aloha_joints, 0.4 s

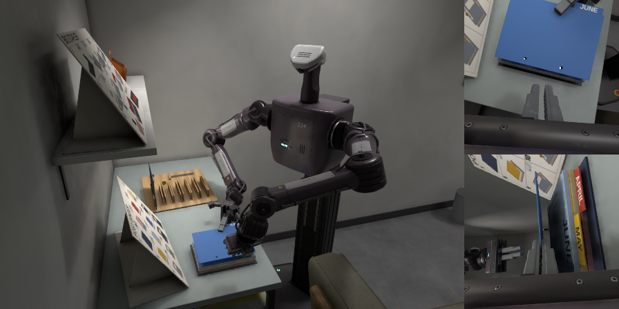R joints 28 56 -97 111 50 -4 128, 448 -89 70, 84 54 -13, -7 -13 -99, 1. L joints 95 34 -111 80 -54 34 -143, 532 82 121, -15 -50 -85, -96 29 0, 7. Torso joints 740. Base. Camera 1115 687 834, -63 -67 -40, -73 69 0
[1.652, 0.589, -1.940, 1.403, -0.938, 0.586, -2.504, 0.07, 0.496, 0.980, -1.700, 1.935, 0.872, -0.070, 2.238, 0.01, 0.740, 0.000, 0.000, 0.000]

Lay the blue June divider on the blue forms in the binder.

[1.652, 0.590, -1.940, 1.403, -0.938, 0.585, -2.504, 0.08, 0.479, 0.954, -1.697, 1.884, 0.881, -0.047, 2.250, 0.00, 0.740, 0.000, 0.000, 0.000]
